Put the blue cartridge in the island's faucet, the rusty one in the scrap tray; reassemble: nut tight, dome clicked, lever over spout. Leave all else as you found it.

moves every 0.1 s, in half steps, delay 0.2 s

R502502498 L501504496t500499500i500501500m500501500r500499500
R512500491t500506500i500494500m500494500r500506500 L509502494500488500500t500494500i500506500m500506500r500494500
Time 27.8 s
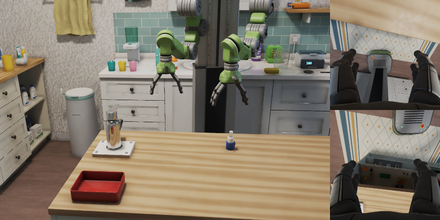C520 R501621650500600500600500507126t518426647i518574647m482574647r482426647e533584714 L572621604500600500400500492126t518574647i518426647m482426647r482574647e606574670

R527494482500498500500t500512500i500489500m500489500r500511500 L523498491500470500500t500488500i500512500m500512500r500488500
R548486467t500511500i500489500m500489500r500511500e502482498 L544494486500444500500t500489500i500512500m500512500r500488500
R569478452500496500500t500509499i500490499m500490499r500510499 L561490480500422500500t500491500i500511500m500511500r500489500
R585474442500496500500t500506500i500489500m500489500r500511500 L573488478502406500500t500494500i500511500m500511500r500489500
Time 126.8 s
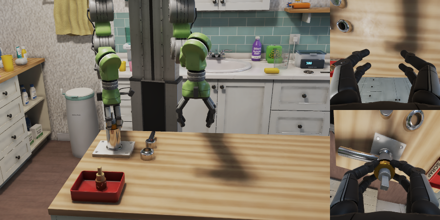C520 R448623552500600500505500400023t520480645i518519645m482523646r482474646e434585624 L526606514500600500599500489070t519543647i518457647m482457647r482543646e522561589

R496502501500606498500t498516493i502477489m502470487r502531487
R496502501500596498500i502477489m502470487r502531487
R498502502500576500500i502477490m502470488r502531488
R498502502498544500500i503477490m502470487r502531487
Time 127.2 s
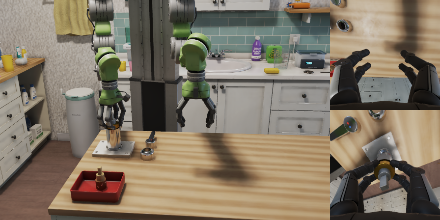C520 R448624552500600500442500419023t519480645i518519645m482523646r482474646e434587623 L526606514500600501599500489070t519543647i518457647m482457647r482543646e522561589

Ri503477489m503470487r503531487
Ri503477489m503470487r503531487
Ri503476489m503469487r503531487
Rt499512496i502483493m502477492r502523492
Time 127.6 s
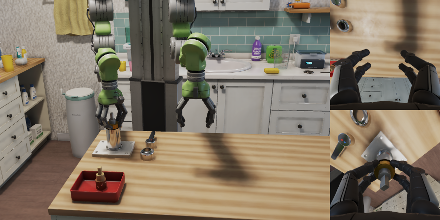C520 R448624552500600500423500437023t519480645i518519645m482523646r482474645e434588623 L526606514500600500599500489070t519543647i518457647m482457647r482543646e522561589

Rt500503499i501495499m501493499r501507499
Rt500499500i500501500m500501500r500499500
Rt500499500i500501500r500499500
Rt499498500i500501500m500501500r500499500
R498502502500502500500t499498500i500502500m500501500r500499500
Rt499492500i500508500m500506500r500495500
Rt499490500i500511500m500507500r500493500
Ri500509500m500505500
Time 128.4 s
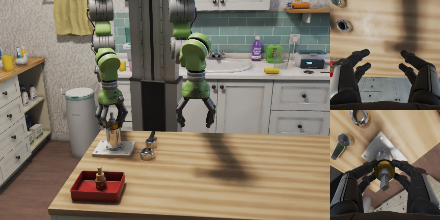C520 R448624552500600500422500437030t519476646i518522646m482527646r482471646e434588623 L526606514500600500599500489070t519543647i518457647m482457647r482543646e522561589

Rt500497501i500504501m500502500r500499501
R500496502500496500500i500501501r500502501
R500480502500480500500
R499462504500462500500r500502500
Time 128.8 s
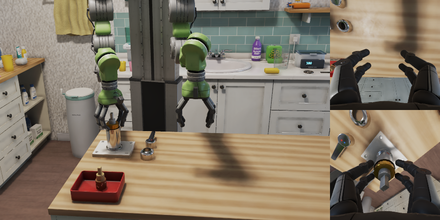C520 R448624552500600500422500437048t519468646i518532646m482532646r482466646e434588623 L526606514500600501599500489070t519543647i518457647m482457647r482543646e522561589

R498440502500444500500
R500428502500432500500
R504428501500430500500
R512442497500432500500t500497500i500503500m500503500r500497500
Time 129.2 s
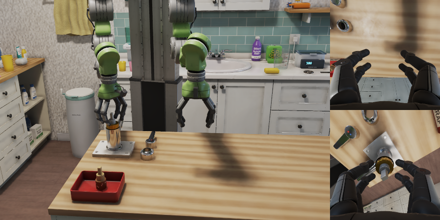C520 R448614552500600500445499416047t519468647i518532647m482532646r482468647e434578623 L526606514500600501599500489070t519543647i518457647m482457647r482543646e522561589

R530466487500434500500t500492500i500508500m500507500r500493500
R550490477500434500500r500493500
R567504471500428500500
R577508466500424500500
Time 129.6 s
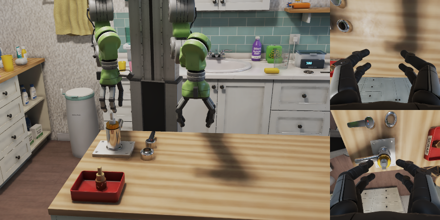C520 R451604551500600499486499401053t519465647i518534647m482534646r482465647e435570621 L526606514500600500599500489070t519543647i518457647m482457647r482543646e522561589

R580510466500422500500
R578514466500420498500
R573524469498420498500
R564538473498420498500
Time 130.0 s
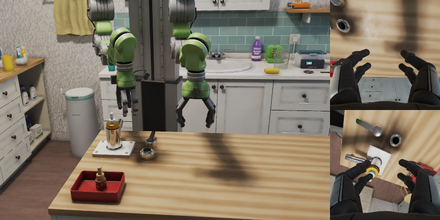C520 R468605543499600501546501411063t519460647i518539647m482539646r482461647e445565611 L526606514500600500599500489070t519543647i518457647m482457647r482543646e522561589

R545562482498422498500
R528584490498426498500
R513592495498436498500
R502586500498448498500
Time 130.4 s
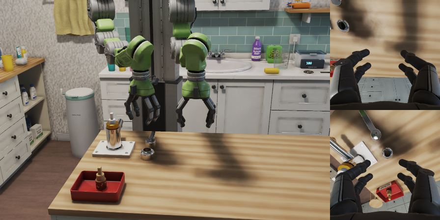C520 R480613537499600501584501446063t519460647i518539646m482539646r482461647e450565607 L526606514500600500599500489070t519543647i518457647m482457647r482543646e522561589

R498568502500462498500
R497546503500476498500
R498524502498488498500
R499514504498494500500
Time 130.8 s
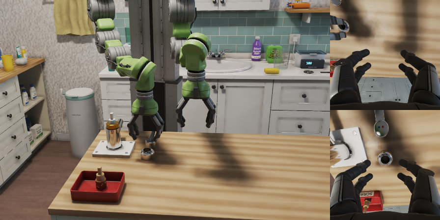C520 R482630537500600501598501482063t519460647i518539646m482539646r482461647e451570607 L526606514500600500599500489070t519543647i518457647m482457647r482543646e522561589

hold
hold
hold
hold
